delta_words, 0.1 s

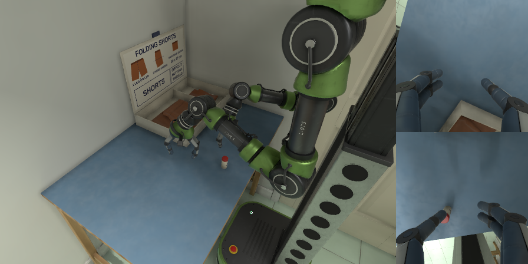R 137 711 782, 0 100 3, 58 -2 81, 57, tips 0 -38 145, 12 37 147, -12 36 147. L -48 660 649, 0 100 -1, -99 0 11, 70, tips 0 45 146, 12 -43 147, -12 -43 147. Base. Camera 822, 1 65 76, 100 -2 0

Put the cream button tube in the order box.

R left 1 down 9 near 38 ccw 8 tipright 1 close 1t500500500i500500500m500500500 L right 0t500500500i500500500m500500500 B500500500
